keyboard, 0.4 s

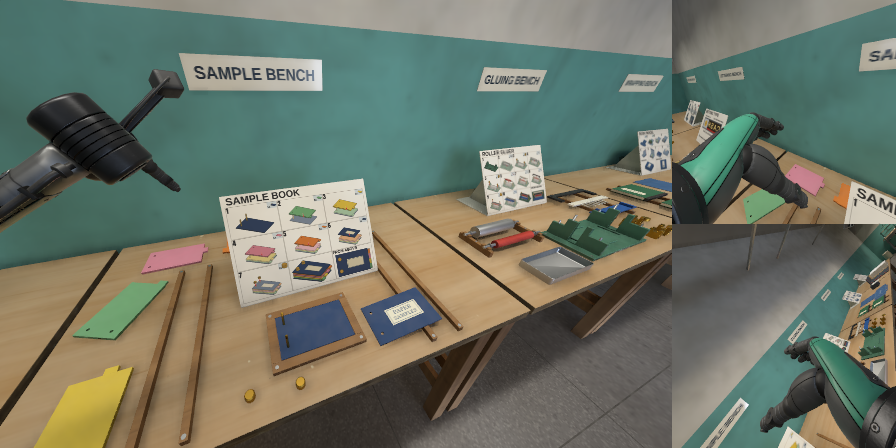R 302 -121 93, -52 -8 85, 84 -20 50, 96, tips 15 -12 123, 21 106 124, 4 106 125, -13 107 122, -28 104 102. L -341 131 392, -16 70 69, 87 43 -23, 96, tips 15 12 123, 21 -106 124, 4 -106 125, -13 -107 122, -28 -104 102. Base. Camera 1338, 0 53 85, 100 -1 0

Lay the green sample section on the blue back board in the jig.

L> x36 thumb 60 -87 -31 index 5 -34 -23 middle 0 -37 -14 ring -3 -24 -12 little -7 -11 -8
